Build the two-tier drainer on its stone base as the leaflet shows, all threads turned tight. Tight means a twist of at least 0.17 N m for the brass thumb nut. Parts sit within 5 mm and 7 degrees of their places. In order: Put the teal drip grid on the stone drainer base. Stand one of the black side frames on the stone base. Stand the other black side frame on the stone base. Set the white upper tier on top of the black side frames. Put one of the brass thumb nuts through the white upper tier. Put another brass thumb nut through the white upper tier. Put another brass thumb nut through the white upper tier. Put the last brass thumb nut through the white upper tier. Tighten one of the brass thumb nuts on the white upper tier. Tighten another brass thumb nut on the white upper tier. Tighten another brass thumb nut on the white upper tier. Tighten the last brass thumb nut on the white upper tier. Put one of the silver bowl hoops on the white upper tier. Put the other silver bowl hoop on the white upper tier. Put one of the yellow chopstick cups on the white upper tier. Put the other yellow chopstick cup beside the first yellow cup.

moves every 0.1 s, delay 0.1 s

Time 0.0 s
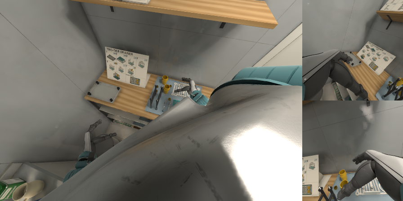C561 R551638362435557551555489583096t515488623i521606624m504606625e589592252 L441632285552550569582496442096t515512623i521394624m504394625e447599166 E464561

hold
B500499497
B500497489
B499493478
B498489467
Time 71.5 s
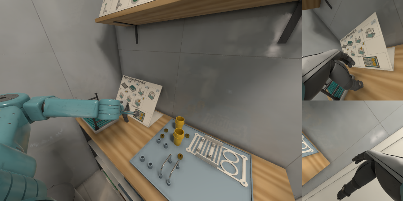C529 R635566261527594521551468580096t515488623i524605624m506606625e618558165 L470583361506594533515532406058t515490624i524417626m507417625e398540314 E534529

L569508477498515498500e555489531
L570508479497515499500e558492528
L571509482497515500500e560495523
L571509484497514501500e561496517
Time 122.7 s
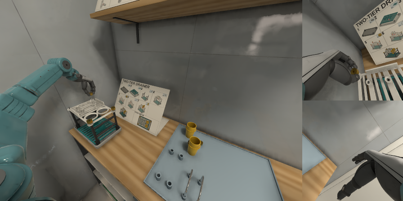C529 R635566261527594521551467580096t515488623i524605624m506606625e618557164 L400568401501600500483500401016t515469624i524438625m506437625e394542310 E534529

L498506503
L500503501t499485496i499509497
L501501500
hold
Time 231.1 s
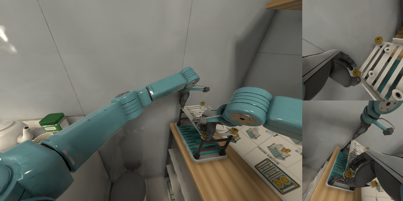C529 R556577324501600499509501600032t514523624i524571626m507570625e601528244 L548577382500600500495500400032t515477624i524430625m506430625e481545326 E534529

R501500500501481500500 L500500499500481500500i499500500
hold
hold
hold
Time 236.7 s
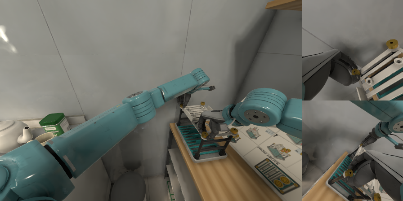C529 R556577325501600500487500599020t515527624i524562625m506562625e604530242 L548578382499600500519500402016t516470624i523439625m506439625e490543322 E534529

R500500500500514500500t502517495i498491497m500492497 L500499500500514500500
R500500500500515500500t503517495m500492497 L500499500500514500500
R500500500500515500500t503518495i498491497 L500500500500514500500t498476491
R500500500500514499500t504519494m499491496 L500500500500514500500
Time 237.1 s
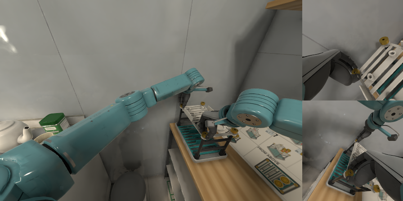C529 R556578324500600500508500600016t513529624i524560625m507561625e602528244 L548578382499600501500501400016t519470624i523439625m506440625e483545325 E534529

R500500500500514499500t505519494i498491497 L500499500500514500500
R501500500500515500500t505520494i498490497 L500499500499514500500t496476491
R501499500500515500500e491493506 L500500500499514500500
R500500500500514500500m500490496 L500500500500514500500t494476491m500509496
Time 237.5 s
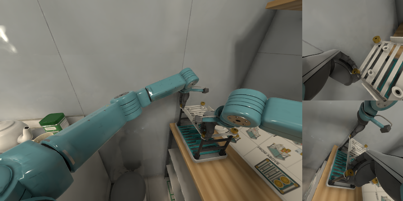C529 R556578324501600500526500596016t513529624i524560625m506561625e599527246 L548578382499600501482501402016t520470624i523438625m506440625e478546328 E534529

R500500500500514500500t506523492i498488496 L500500500500514500500
R500500500500514500500t506524491m500489495 L500500500500513500500
R500500500500509500500t507524491 L500499500500508500500
hold
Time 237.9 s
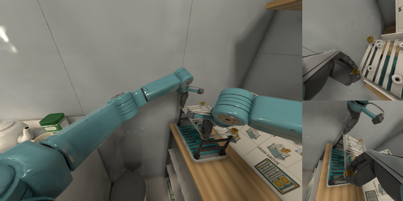C529 R557578324501600500548500588015t513530624i525559625m506561625e595525249 L548578382499600501461500408016t518470624i524438625m506440624e474547329 E534529

Rm499488495
hold
hold
R500500500500501500500 L501500499500502499500t496477491
R500500500500502500500t508524491i497488495
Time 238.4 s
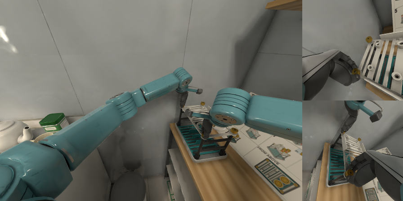C529 R557578324501600500550500586015t513530624i525559625m506561625e594525249 L548578382499600501459500409015t517470624i524438625m506440625e473548329 E534529

L501500500500502500500
hold
hold
R500500501500503500500t509524491 L501500499499503500500
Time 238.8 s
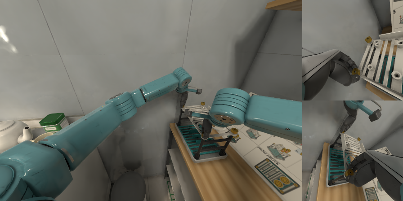C529 R557578324501600500552500586015t513530624i525559625m506561625e594525250 L548578382500600501457501410015t515470624i524438625m506441624e473548330 E534529

R500500501500506500500 L501500499499506500500
L501500499500505500500
R500500500500502500500 L501500499
hold
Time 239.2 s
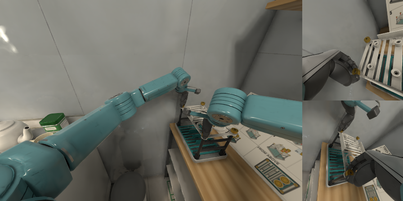C529 R557578324501600500556500583015t515530624i525559625m506560625e593525250 L548578382500600501453500412015t515470624i524438625m506441624e472548330 E534529

hold
Rt505519494i497491497m499491496 Lt498482494i498511496m500506497
Rt502506499i499497499m500497499 Lt499494498i499504499m500502499
R500499500t500499500i500501500m500501500 L501499499t500501500i500499500m500499500
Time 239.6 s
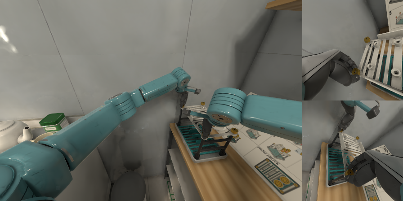C529 R557578324501600500556500583015t515530624i524559625m506560625e593525250 L548578382500600501453500412016t515470624i524438625m506441624e472548330 E534529

R500498500t500499500i501501500 L501498499t500501500i500499500
R500498500500499500500t500499500i500502500m500502500 L501498500500500500500t500501500i500498500m500498500
Rt501498500i500502500m500502500 L500498500t500502500i500498500m500498500
Rt501495500i500507500m500507500 L500499500500499500500t500505500i500494500m500493500
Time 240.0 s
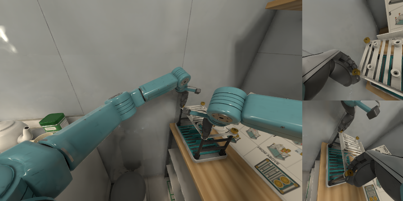C529 R557577324501600500556500583020t515527624i525561625m506563625e593525250 L548577382500600501453500412020t515472624i524436625m506438625e472548330 E534529

Rt500493500i500508500m500508500 Lt500507500i500494500m500490500
Rt500496500i499507500 Lt500504500
Rt500499500 Lm500496500
hold
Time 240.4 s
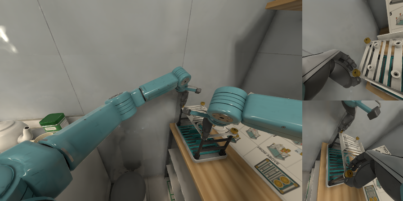C529 R557577325501600500555500583033t515521624i525569625m506570625e593525250 L548577382500600501454500411033t515478624i524430625m506429625e473548330 E534529

Ri500501500
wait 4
R500501500t500505500i500495500m500495500 L500501500t500496500i500505500m500504500
R501502500 L500502499
Rm500495500 Li500505500m500504501
Rt500504500i500495500m500495500 L500501500500501500500t500497501i500506500m500504501
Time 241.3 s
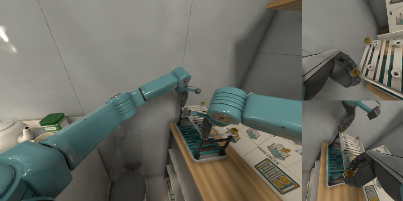C529 R557577325501600500555500583027t515525624i524568625m506568625e593525250 L548577382500600501454500411028t515475624i524433626m506431625e473548330 E534529

R500500500500501500500i500495500m500495500 Lt500497501i500505500m500505500
Rt500499500i500495500m500495500 Lt500497501i500506500m500506500
R500500500500501500500i500495500m500495500 L500500500500501500500t500495500i500501500m500506500
R500500500500502500500i500495500m500495500 L500500500500502500500t500499500m500506500
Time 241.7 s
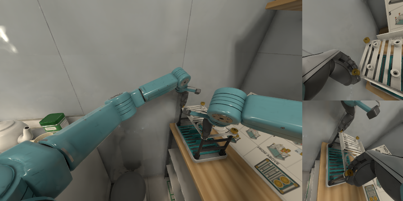C529 R557578324501600500556500583020t515527624i524562625m506562625e593525250 L548578382500600501453500412020t516472625i524437626m506436626e472548330 E534529

R500500500500506500500t500501500i500499500m500499500 L500500500500506500500t500493499i499505499m500503499
R499500500500511500500t501511497i499495498m500496497 L500500500500511500500t501483495i498510497m500506496
R499500499500514500500t502522494i498491496m500491495 L500500500500514500500t502477492i498513496m499509495
R499500500500514500500t503529490i497486494m499487493e489496506 L500500500500514500500t501478492
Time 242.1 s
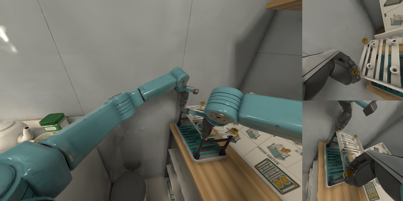C529 R557578325501600500563500577018t515527624i524560626m506560626e591525252 L548578382500600501445500416017t516471625i524439626m506439626e471548330 E534529

R500500500500514500500t504526491i497487495 L500500500500514500500t500476491i498513495m500510495
R500500500500514500500t505526490i497486495m499485493 L500500500500515500500t499474490i497515494m500510495
R501500500500515500500 L501500500499515500500t499472489i497516494m500511495
R501500500500515500500 L501500499499514500500t497472489i497517494e499496500
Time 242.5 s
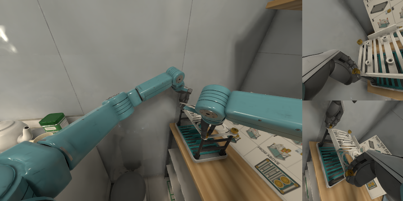C529 R557577324501600500578500563015t512529624i524559625m506560625e586524254 L548578382500600501429500430015t519470624i524438626m506440625e470549330 E534529

R500500500500514500500t507527490i497487495 L501500499500514500500t496472489
R500500499500514500500 L501500499500515500500t495472489
R500500499500515500500e489510508 L501500499500515500500
R500500500500514500500t510527490 L500500499500514500500
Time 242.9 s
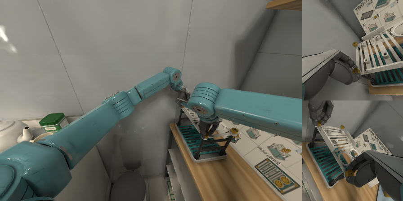C529 R557578324500600500589500545015t511529624i524558625m507560625e581524257 L548578382500600500416500445015t521470625i524438626m505441625e470548330 E534529

R500500499500509500500 L499500500500509500500t493472488
hold
L500500500
Lt491472489i497515494
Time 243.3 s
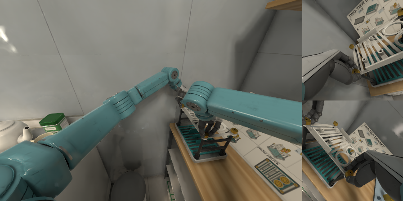C529 R557578325500600500594500533015t511529624i524559625m507560625e579527259 L548578382500600500410500457014t521469624i524439626m505441625e471547330 E534529

Rt511527490
R500500500500501500500 L500500500500502500500
R500500500500502500500 Lt491472488
Rt512528490 L500500500500502500500
hold
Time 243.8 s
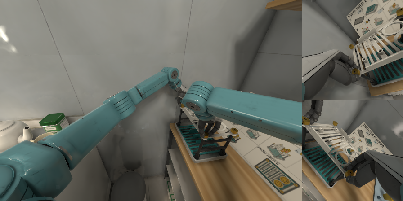C529 R557578325501600500595500532015t512529624i524559625m507560625e578527259 L548578382500600501409500458015t514469624i524439626m505440625e471547330 E534529

hold
R500500500500503500500 L500500500499503500500
R500500500500506500500 L500500499499506500500
R500500500500505500500 L500500499500505500500t499473489
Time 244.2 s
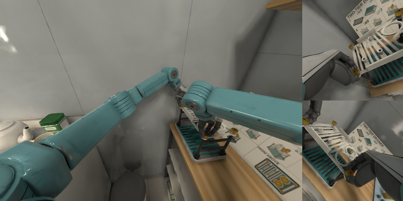C529 R557578325501600500595500530016t512529624i524559625m507560625e578527260 L548578382500600500408500461015t513469624i524439626m505440625e472547330 E534529

Rt513528490
hold
hold
Rt507515496i498493498m499492497 Lt499486496i499509498m500505498
